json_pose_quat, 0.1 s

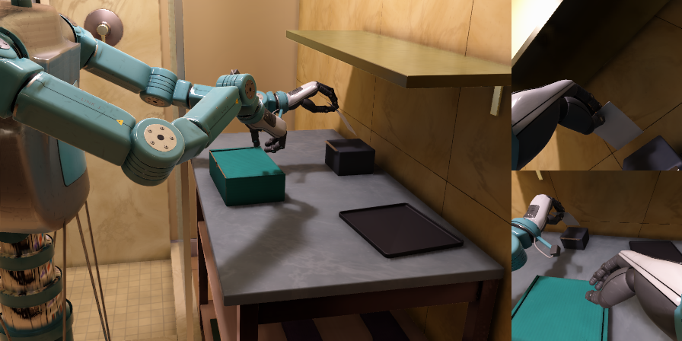R 563 106 148, -15 64 -75, 97 -3 -22, 12, tips 15 33 124, 21 60 125, 4 60 125. L 786 310 189, 86 9 -50, -49 -6 -87, 0, tips 16 -44 121, 22 -54 124, 4 -55 124. Base. Camera 417 -1121 526, 10 93 -34, 99 -10 1
{"right": {"position": [0.563, 0.106, 0.148], "rotation": [0.309, -0.698, -0.624, -0.168], "gripper": 0.012, "thumb": [0.015, 0.033, 0.124], "index": [0.021, 0.060, 0.125], "middle": [0.004, 0.060, 0.125]}, "left": {"position": [0.786, 0.310, 0.189], "rotation": [0.373, -0.644, 0.577, -0.336], "gripper": 0.000, "thumb": [0.016, -0.044, 0.121], "index": [0.022, -0.054, 0.124], "middle": [0.004, -0.055, 0.124]}, "base": [0.000, 0.000, 0.000]}

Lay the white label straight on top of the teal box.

{"right": {"thumb": [0.015, 0.034, 0.124], "middle": [0.004, 0.061, 0.126]}, "left": {"position": [0.772, 0.303, 0.188], "thumb": [0.016, -0.051, 0.119], "index": [0.020, -0.044, 0.120], "middle": [0.004, -0.049, 0.121]}}
